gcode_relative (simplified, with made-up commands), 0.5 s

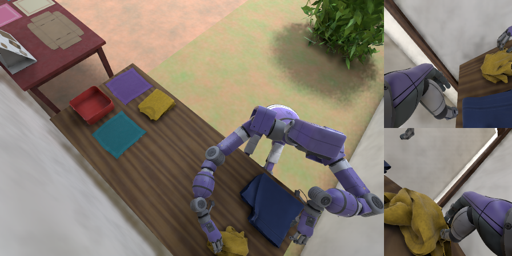R 762 -183 58, 53 47 -71, 40 60 69, 17, tips 15 29 124, 21 58 125, 4 62 125, -12 62 122. L 569 115 166, 31 0 -95, -95 0 -31, 47, tips 15 -16 124, 21 -78 125, 4 -78 125, -12 -78 122. Base. Camera 750 -400 1196, -43 -12 -89, -38 92 6

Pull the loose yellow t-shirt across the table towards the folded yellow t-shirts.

T1 G91 G1 X0.5 Y0.3 Z-0.2 A0.0 B0.0 C0.0 S0.0
T1 M100 (thumb) -0.8 7.3 0.1
T1 M100 (index) -0.5 -7.5 0.0
T1 M100 (middle) 0.0 -7.6 0.2
T1 M100 (ring) 0.0 -8.8 0.1
T2 G91 G1 X0.0 Y0.0 Z0.0 A0.0 B0.0 C0.0 S47.0
